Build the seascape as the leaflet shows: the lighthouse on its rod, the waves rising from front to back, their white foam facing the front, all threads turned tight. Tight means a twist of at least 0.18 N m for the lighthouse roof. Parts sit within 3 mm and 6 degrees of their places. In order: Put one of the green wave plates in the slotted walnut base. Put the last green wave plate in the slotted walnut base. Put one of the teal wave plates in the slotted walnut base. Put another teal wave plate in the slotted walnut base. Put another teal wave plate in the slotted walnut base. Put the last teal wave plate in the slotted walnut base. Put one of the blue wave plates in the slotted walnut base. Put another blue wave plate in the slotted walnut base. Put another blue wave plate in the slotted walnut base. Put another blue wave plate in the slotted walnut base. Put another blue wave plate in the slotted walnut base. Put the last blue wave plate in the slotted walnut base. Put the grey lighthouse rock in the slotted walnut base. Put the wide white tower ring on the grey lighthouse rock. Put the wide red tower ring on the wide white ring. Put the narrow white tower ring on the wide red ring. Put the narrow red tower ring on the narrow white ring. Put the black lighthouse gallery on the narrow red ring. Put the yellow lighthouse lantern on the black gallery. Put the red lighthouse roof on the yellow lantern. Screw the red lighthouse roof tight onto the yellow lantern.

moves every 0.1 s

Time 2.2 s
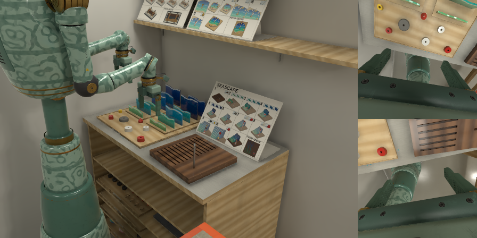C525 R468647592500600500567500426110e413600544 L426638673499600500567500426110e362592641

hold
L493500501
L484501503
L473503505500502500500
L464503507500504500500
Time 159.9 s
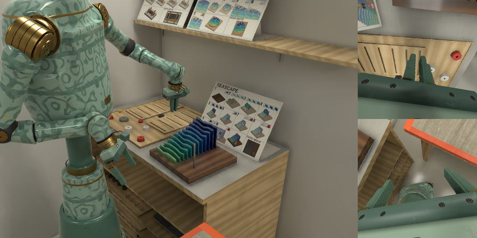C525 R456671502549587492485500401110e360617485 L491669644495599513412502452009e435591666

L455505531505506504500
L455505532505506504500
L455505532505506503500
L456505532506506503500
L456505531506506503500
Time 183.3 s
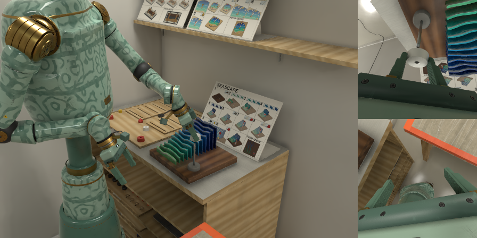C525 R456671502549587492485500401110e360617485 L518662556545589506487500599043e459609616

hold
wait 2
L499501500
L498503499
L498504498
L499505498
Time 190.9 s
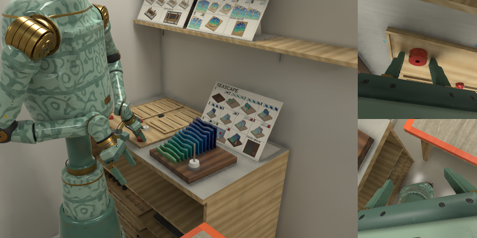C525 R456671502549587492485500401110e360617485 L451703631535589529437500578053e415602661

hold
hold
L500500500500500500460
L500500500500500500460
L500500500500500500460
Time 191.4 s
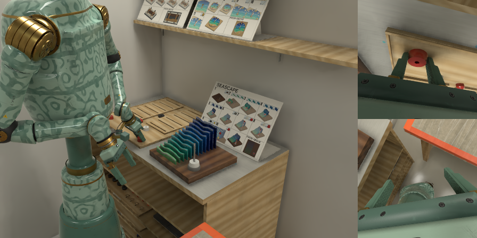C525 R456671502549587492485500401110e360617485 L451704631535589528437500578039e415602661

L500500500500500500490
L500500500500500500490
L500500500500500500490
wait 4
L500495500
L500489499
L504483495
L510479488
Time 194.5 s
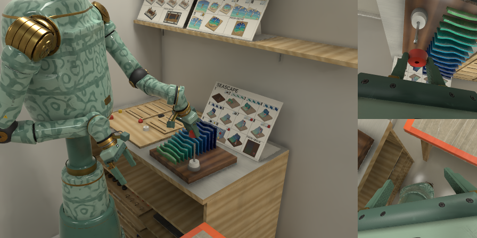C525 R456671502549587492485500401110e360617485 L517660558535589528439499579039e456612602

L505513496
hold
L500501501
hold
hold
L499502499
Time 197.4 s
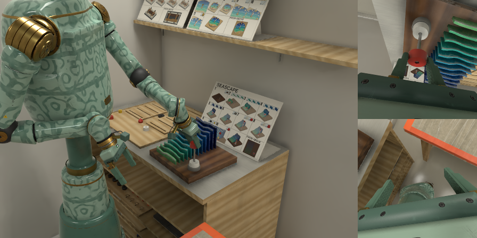C525 R456671502549587492485500401110e360617485 L517673556536589527439500579039e457611599

L499533501
L500532501500500500500
L500525501
L500517500
L500510500
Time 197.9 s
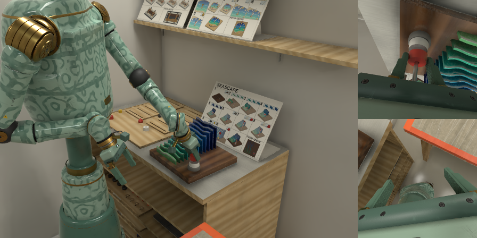C525 R456671502549587492485500401110e360617485 L517686556536589527439500579039e457610594

L500507500
hold
hold
hold
L499500501500500500515
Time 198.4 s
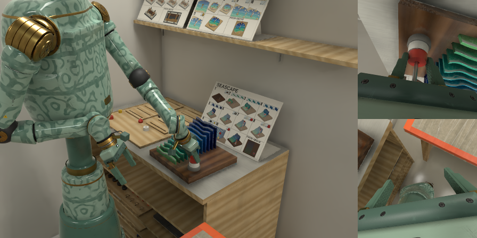C525 R456671502549587492485500401110e360617485 L517689556536589527439500579039e457609593

hold
hold
L500499500
hold
hold
L500500500
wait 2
L500488499
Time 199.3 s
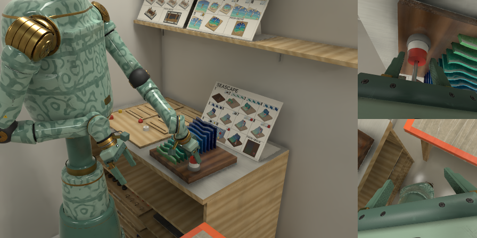C525 R456671502549587492485500401110e360617485 L517689556536589528439500579054e457610593

L499475500
L499465501
L499458502500500501500
L497452504499500502500e500501516
L495450507498499503500e499502516
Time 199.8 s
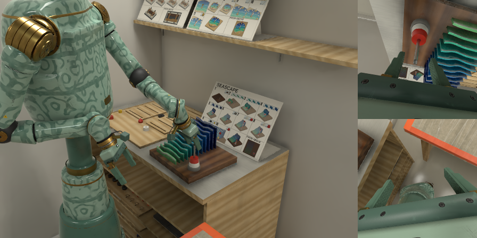C525 R456671502549587492485500401110e360617485 L517673557535590527439500579054e457611601

L492454512498499503500
L490461517498500503500
L487473523499500503500
L484485528499499503500
L480498535498499504500
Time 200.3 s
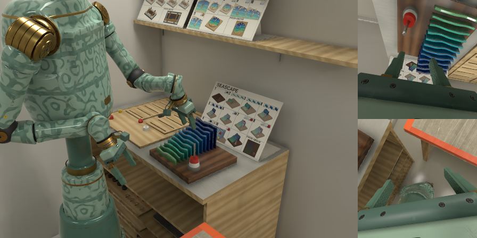C525 R456671502549587493485500401110e360617485 L511653565531592523439501579054e451615610

L476507540498500504500
L474513544498500504500
L473515545497499505500
L472515545497499505500
L471514545497500505500
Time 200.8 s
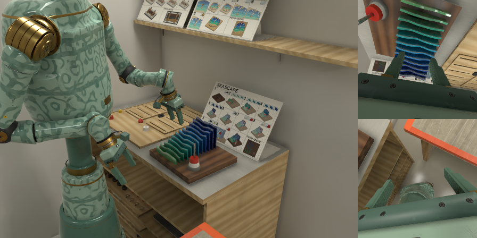C525 R456671502549587493485500401110e360617485 L496658589523596518438500579054e438615634

L472512545497500505500
L472512545497499505500
L472513545496499505500
L473514545496499505500
L474516545497500505500e475471536
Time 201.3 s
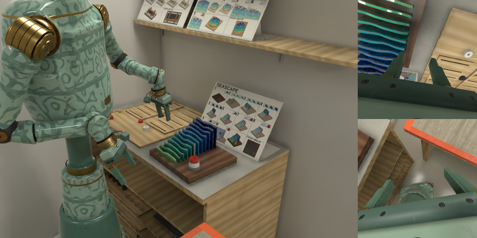C525 R456671502549587493485500401110e360617485 L481665613515598511437501578054e424603658

L474517544497500505500
L474519544497499505500
L475520544497499504500
L476522544497500504500
L477523543497500504500
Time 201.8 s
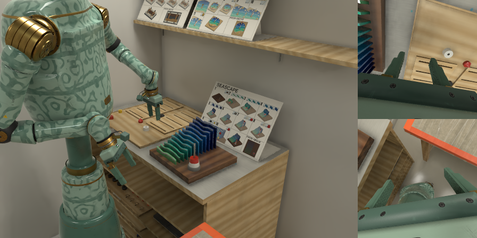C525 R456671502549587492485500401110e360617485 L468676636507600505437500578054e414587673

L478524542497499504500e490482510
L478525541497499503500
L480525537498500503500
L483525532499500503500
L487523523499500502500
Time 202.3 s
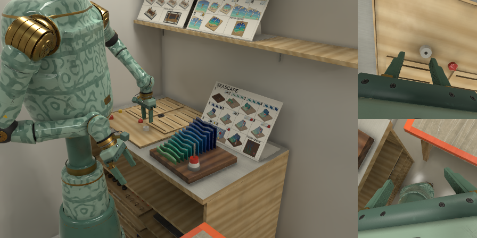C525 R456671502549587492485500401110e360617485 L458688655501600501437500578054e411582675

L492519515
L496511507
hold
L500500500
hold
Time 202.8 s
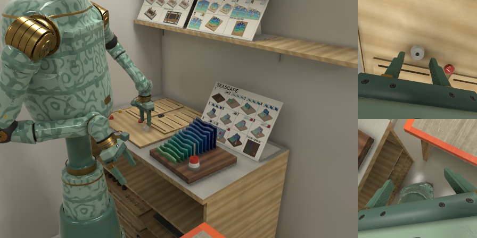C525 R456671502549587492485500401110e360617485 L454695661500600500437500578054e410584674

L500501500500500500495
L500510501
L500520501
L499521500
L499515499
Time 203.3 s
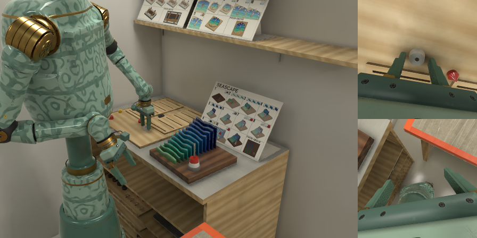C525 R456671502549587492485500401110e360617485 L454702661500600500437500577049e410590671

L500509500
L500506500
L500504499
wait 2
L500499500
L500499500500500500460
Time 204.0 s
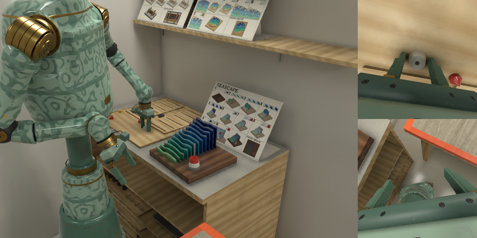C525 R456671502549587492485500401110e360617485 L454704661500600500437500578049e410593669

L500499500500500500460
L500500500500500500460
L500500500500500500490
L500500500500500500490
L500500500500500500490
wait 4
L500495500
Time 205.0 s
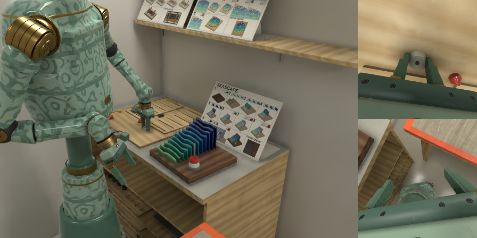C525 R456671502549587492485500401110e360617485 L454704661500600500437500578034e410593669

L500489499
L503483495
L507479488e499490507
L512477479
L518477471
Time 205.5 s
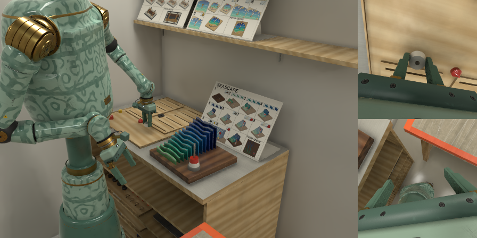C525 R456671502549587492485500401110e360617485 L458694655500600500437500578034e410588672

L523478464
L525480459
L526481457
L526482458500501500500
L526482458
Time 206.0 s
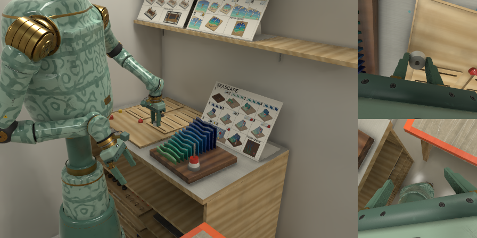C525 R456671502549587492485500401110e360617485 L472684633500600501437500578034e417594668

L527482457
L527483457e520522476
L527483457
L525484456499501500500
L524485455
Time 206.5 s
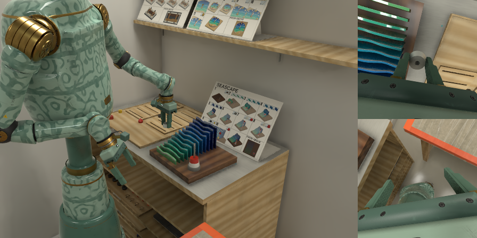C525 R456671502549587492485500401110e360617485 L485676613500600500438500578034e429605655

L524486455
L525486455
L524486455e527512462
L524486455500501499500
L524487454
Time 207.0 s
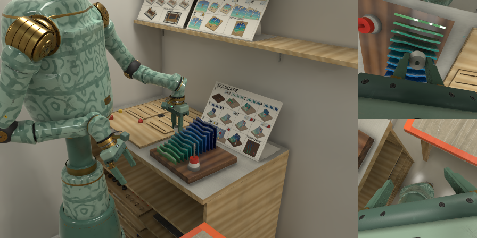C525 R456671502549587492485500401110e360617485 L499668587500600500439500579034e444611637

L524488454
L524488455
L524489455
L522491458
L520494462
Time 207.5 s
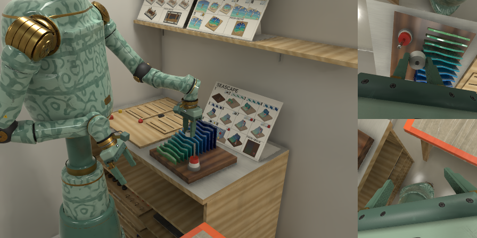C525 R456671502549587492485500401110e360617485 L512663563500600500439500579034e459609615

L516499470
L511502479
L506502489
hold
L500500500500501500500
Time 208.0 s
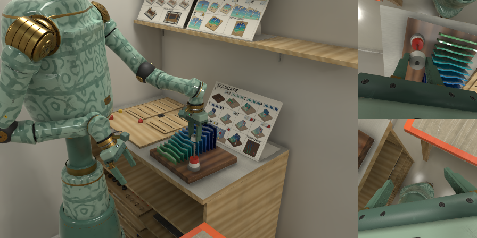C525 R456671502549587492485500401110e360617485 L516664555500600500439500579034e463606604

hold
hold
hold
L499502500
L499504500
L499505500
